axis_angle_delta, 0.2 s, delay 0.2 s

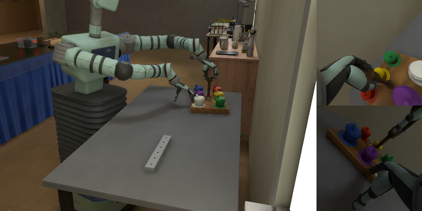R 517 223 43, 2 1 -100, 88 47 2, 81, tips 13 -10 103, 18 89 104, 3 90 105. L 620 330 164, 0 0 -100, -96 -27 0, 25, tips 13 -21 104, 21 -58 105, 4 -58 105. Base. Camera 1241 -1113 575, -52 78 -35, 83 56 0

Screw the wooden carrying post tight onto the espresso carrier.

right position: 0.0 -0.1 -0.4; rotation: -0.36 0.93 0.01 1.2; thumb: 0.0 0.0 0.0; index: 0.0 0.0 0.0; middle: 0.0 0.1 0.1
left position: 0.1 0.1 0.0; rotation: -0.01 0.00 -1.00 46.4; gripper: 1.0; thumb: 0.1 -2.2 -0.7; index: -0.2 1.2 -0.3; middle: 0.0 1.2 -0.5
base: 0.0 0.0 0.0
